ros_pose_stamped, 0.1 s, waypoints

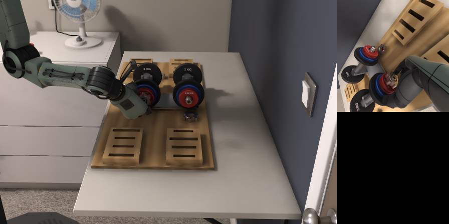R 443 -248 100, 58 78 -25, 30 -49 -82, 45, tips 20 13 148, 20 103 149, 8 53 90, -13 48 80. Base. Camera -144 -1385 738, 46 75 -48, 85 -52 1
pose: {position: {x: 0.4426, y: -0.2479, z: 0.0998}, orientation: {x: -0.791, y: 0.028, z: -0.347, w: 0.503}}
gripper: {position: 0.0454}
thumb: {thumb_x: 0.0198, thumb_y: 0.0134, thumb_z: 0.1484}
index: {index_x: 0.0198, index_y: 0.1031, index_z: 0.1493}
middle: {middle_x: 0.0082, middle_y: 0.0528, middle_z: 0.0896}
ring: {ring_x: -0.0132, ring_y: 0.0482, ring_z: 0.0797}
base: {forward: 0.0000, left: 0.0000, turn_left: 0.000}

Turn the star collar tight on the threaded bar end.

pose: {position: {x: 0.4252, y: -0.2352, z: 0.1007}, orientation: {x: -0.791, y: 0.023, z: -0.345, w: 0.504}}
gripper: {position: 0.0450}
thumb: {thumb_x: 0.0199, thumb_y: 0.0131, thumb_z: 0.1484}
index: {index_x: 0.0188, index_y: 0.1011, index_z: 0.1494}
middle: {middle_x: 0.0082, middle_y: 0.0528, middle_z: 0.0897}
ring: {ring_x: -0.0132, ring_y: 0.0482, ring_z: 0.0792}
base: {forward: -0.0001, left: 0.0000, turn_left: 0.000}
